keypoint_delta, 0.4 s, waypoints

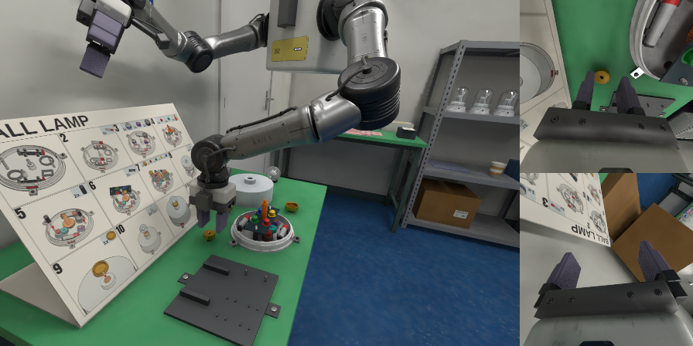R -307 -23 507, -2 76 -65, 63 -50 -60, 94. L -91 329 505, 0 100 0, 94 0 -34, 37. Base. Camera 380, 2 36 93, 100 -7 0

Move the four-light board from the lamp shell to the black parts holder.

R500500500 L594421536528501490474500509 B500500500
